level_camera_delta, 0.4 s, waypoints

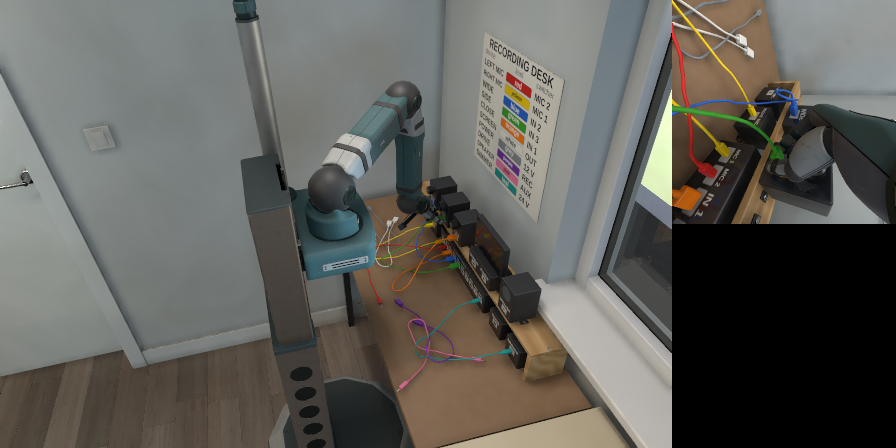R 266 1079 1422, 66 75 6, -6 -2 100, 9, tips 15 27 125, 17 56 127, 7 45 63. Base. Camera 1219, -5 60 80, 100 9 0

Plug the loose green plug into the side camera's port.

R500500500500500500513t500491499i499516498m500498503 B500500500
